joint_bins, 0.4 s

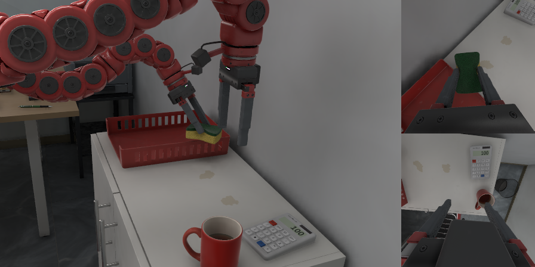R joints 60 35 -29 5 15 -39 5, 646 -299 257, 0 0 -100, 0 -100 0, 80. L joints 17 15 -17 21 0 -34 139, 734 44 118, 43 -41 -81, -69 -73 0, 43. Torso joints 674. Camera 296 -948 565, 37 84 -40, 92 -38 5

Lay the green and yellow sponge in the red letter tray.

128 128 128 128 128 128 128 255 125 122 131 139 121 121 130 133 128
